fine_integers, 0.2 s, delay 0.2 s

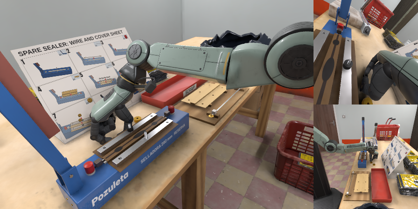R 146 678 -3, -6 -4 -100, -55 83 0, 3, tips 22 39 128, 25 69 130, 8 54 76, -13 52 68. Base. Camera -239 406 352, 83 28 -48, 27 -96 -9
14645,67795,-305,8869,-29435,268,307,2236,3918,12821,2468,6892,13018,785,5378,7614,-1332,5159,6755,0,0,0

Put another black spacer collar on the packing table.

14660,67722,-574,8874,-29431,318,1670,2231,2988,12858,2275,8087,13037,785,5278,8214,-1330,4954,7210,14,-3,0
